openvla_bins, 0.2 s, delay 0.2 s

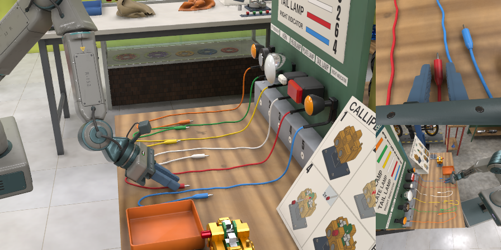R -34 140 1150, 80 52 30, 7 41 -91, 20. Camera 639, -3 -90 -43

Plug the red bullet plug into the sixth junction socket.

128 128 128 128 128 127 37
